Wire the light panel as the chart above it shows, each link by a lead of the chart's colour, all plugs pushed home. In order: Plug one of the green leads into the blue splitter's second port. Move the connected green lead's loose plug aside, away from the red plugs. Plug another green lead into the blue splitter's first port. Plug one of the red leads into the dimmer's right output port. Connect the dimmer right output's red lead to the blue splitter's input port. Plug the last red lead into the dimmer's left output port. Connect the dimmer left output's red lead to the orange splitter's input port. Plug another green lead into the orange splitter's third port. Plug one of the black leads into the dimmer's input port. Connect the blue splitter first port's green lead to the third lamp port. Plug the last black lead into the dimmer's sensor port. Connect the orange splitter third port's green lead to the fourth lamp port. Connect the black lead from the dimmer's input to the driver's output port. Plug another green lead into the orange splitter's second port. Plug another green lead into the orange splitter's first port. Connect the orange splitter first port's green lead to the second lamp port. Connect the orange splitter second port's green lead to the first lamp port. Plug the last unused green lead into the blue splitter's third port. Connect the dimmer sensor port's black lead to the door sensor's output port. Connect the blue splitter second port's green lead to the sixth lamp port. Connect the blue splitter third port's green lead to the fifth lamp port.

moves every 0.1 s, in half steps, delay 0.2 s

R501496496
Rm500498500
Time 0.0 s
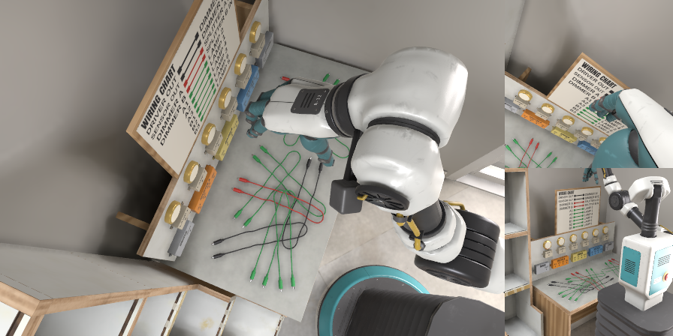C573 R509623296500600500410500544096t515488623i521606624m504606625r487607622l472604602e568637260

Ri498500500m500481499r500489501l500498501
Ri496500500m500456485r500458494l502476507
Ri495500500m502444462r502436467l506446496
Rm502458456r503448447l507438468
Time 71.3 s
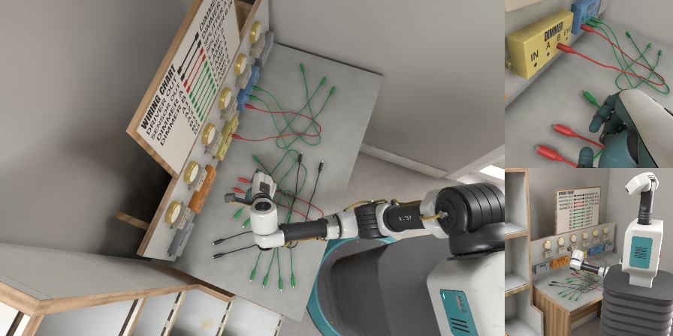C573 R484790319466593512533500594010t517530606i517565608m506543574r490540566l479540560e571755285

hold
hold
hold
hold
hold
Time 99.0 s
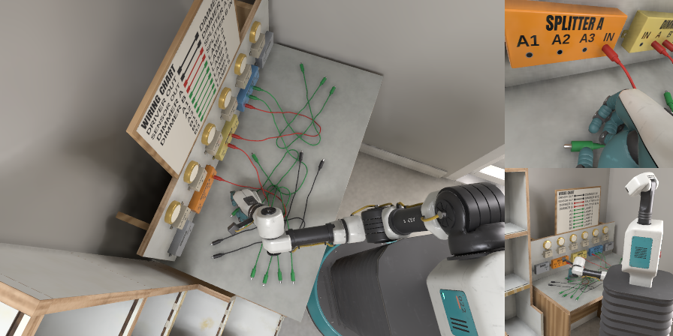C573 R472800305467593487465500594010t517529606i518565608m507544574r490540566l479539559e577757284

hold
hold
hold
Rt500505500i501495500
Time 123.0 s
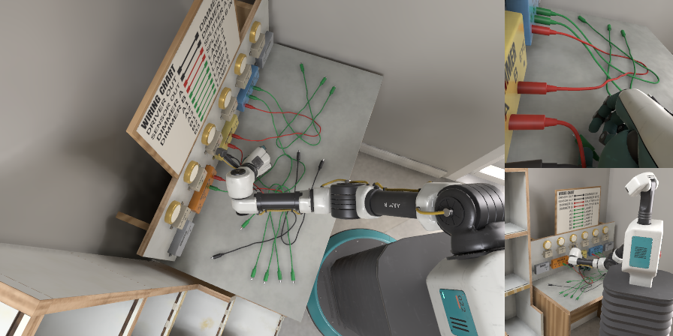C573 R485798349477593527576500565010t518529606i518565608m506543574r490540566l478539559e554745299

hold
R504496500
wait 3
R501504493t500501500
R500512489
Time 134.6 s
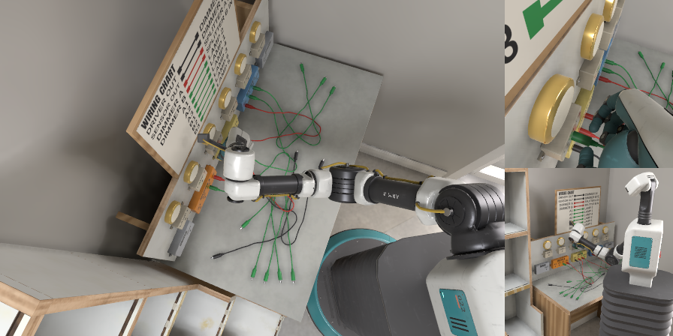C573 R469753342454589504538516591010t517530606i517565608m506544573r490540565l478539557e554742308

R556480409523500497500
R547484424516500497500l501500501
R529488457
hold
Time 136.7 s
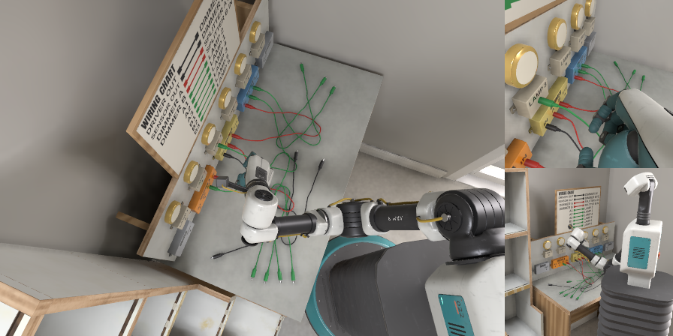C573 R481748320457588519541501591010t517529606i517565608m506543574r490540566l479539560e557750281

B532555473
R500500504 B530553473
B526546477
B521537481
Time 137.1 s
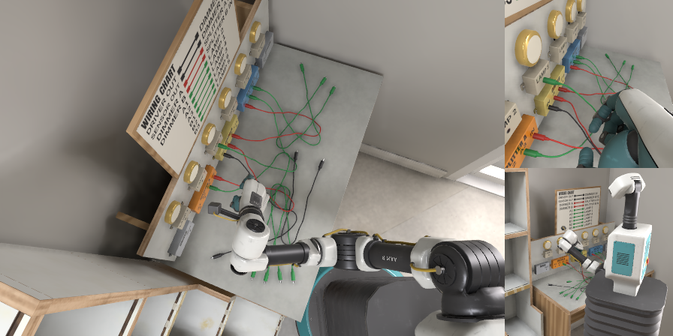C573 R477748303459588523549500587010t517529606i517565608m506543574r490540566l479539560e551750262

B514523488
B506511494
hold
hold
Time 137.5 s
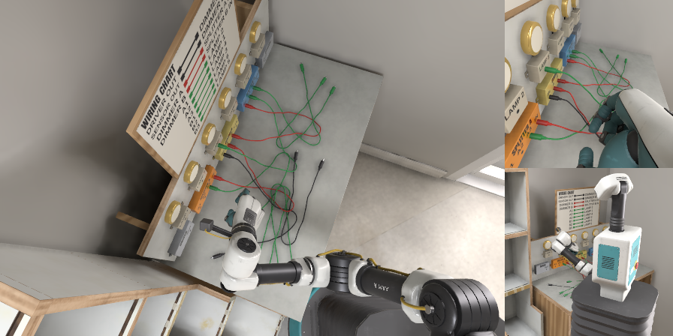C573 R475748297460588524551500586010t517529606i517565608m506543574r490540566l479539560e548750253

hold
hold
hold
hold
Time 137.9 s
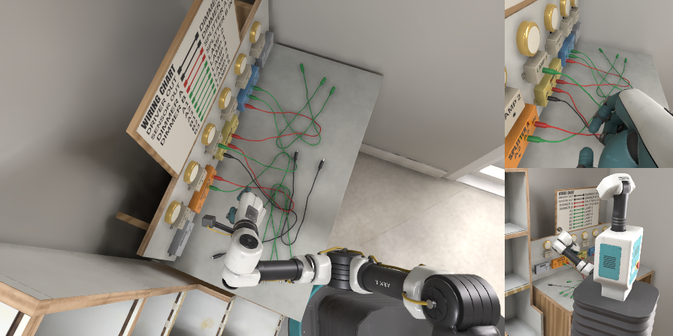C573 R476748299460588524551500586010t517529606i517565608m506543574r490540566l479539560e548750253

hold
hold
R513502506502502506500
R522510512502504511500
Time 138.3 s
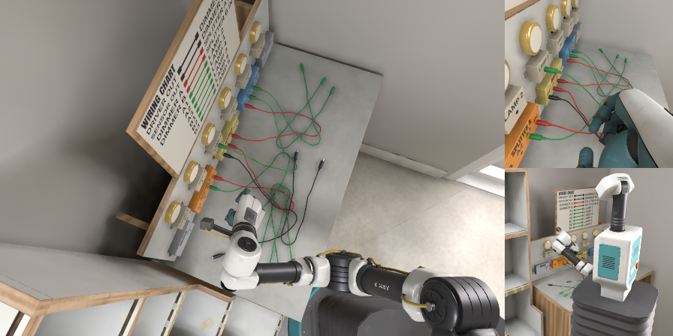C573 R476748298460588524551500586010t517529606i517565608m506543574r490540566l479539560e548750253

R542520525503508512500
R558530539504512510500
R574542553506518506500
R582550562507520503500
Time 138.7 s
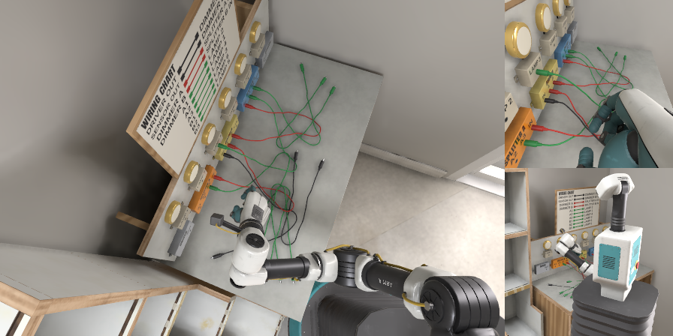C573 R482752303455585527555502584010t517529606i517565608m506543574r490540566l479539560e557752258

R585556567506522498500
R586558569505524497500
R583560568503526493500
R582562566500526493500
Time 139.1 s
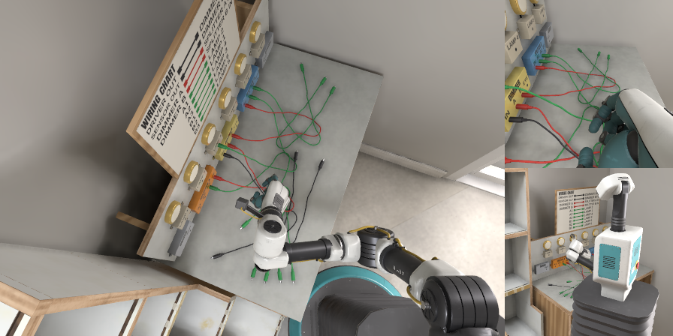C573 R497762316459584536566500575010t517529606i517565608m506543574r490540566l479539560e574751272

R579564566498528489500
R579566566495532489500
R577566565490536488500
R575566562486538490500
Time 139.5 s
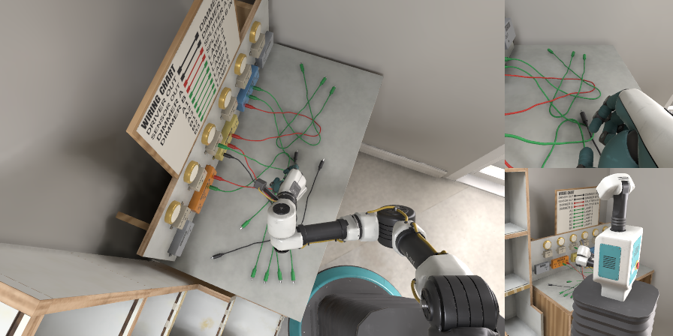C573 R513775329471586542578496562010t517529606i517565608m506543574r490540566l479539560e585745283

R562564553483536492500
R547560541482532495500
R526548526483524499500
R512536516487516501500
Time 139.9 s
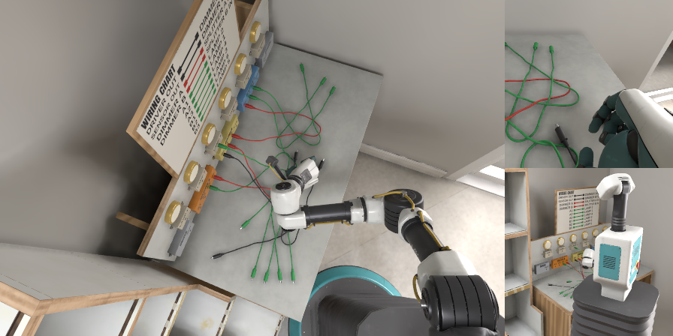C573 R525788339485591538590497543010t517529606i517565608m506543574r490540566l479539560e587739291

R503520508492508503500
hold
hold
hold
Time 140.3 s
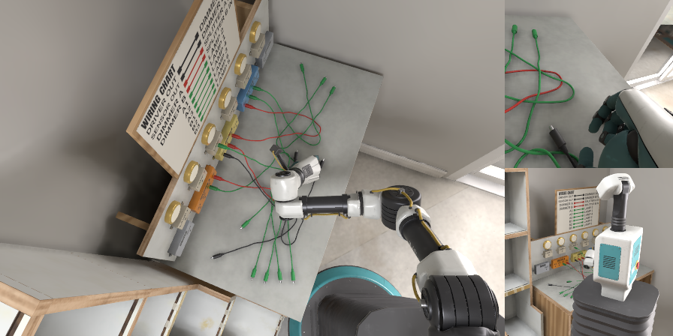C573 R527793342487593534593500536010t517529606i517565608m506543574r490540566l479539560e585739292

hold
hold
R497498499
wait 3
R497502514497514499500
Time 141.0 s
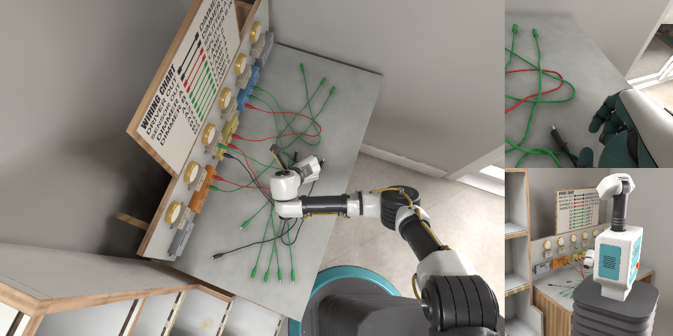C573 R527793342487593534593500537010t517529606i517565608m506543574r490540566l479539560e585739292

R493506530497528499500
R490508540497540499500
R490510540497540499500
R490510540497542499500
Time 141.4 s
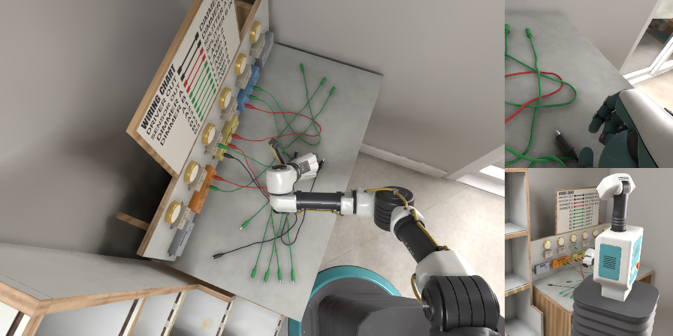C573 R526795346492594534597500523010t517529606i517565608m506543574r490540566l479539560e577739291

R491510539497538499500
R493514523497526499500
R498520508
R502518499
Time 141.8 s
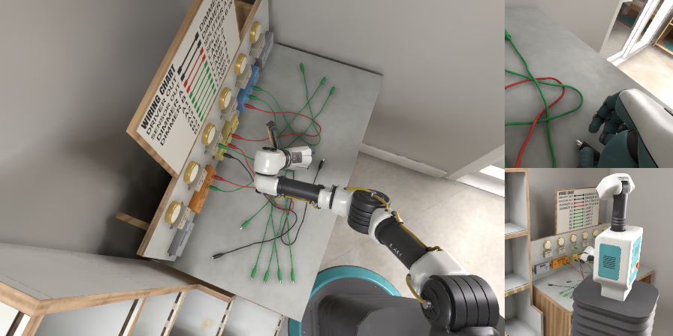C573 R524798354500595532600500499010t517529606i517565608m506543574r490540566l479539560e561737289

R503512498
R501504494
R500500488
R498496485
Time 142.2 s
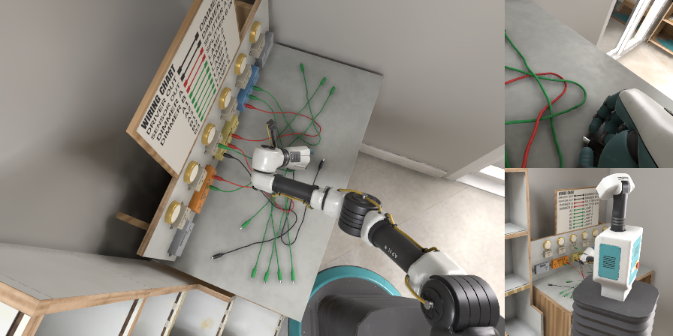C573 R525801354500595532600500498010t517529606i517565608m506543574r490540566l479539560e558737288

R498498482
R498496482t500499500
R498496482
R500498488
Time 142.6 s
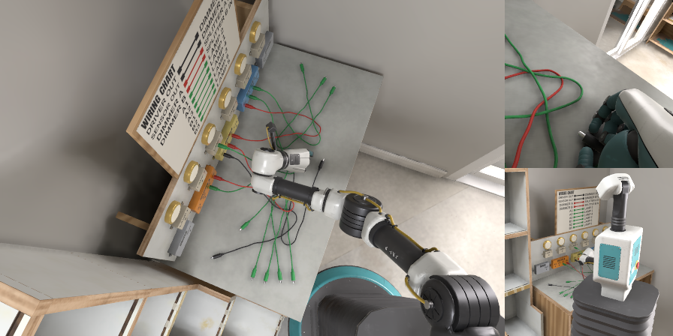C573 R524801351500595532600500498010t518529606i517565608m506543574r490540566l479539560e559738287

R500500493
hold
hold
Rt500504500i501495500
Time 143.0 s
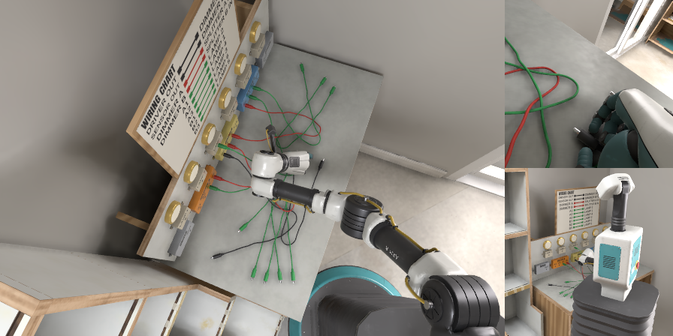C573 R524801350500595532600500498011t518529606i517565608m506543574r490540566l479539560e560739287

Rt500505500
Rt499505500i500495500
Ri500495500
Ri501495500
Rt499502500i501495500
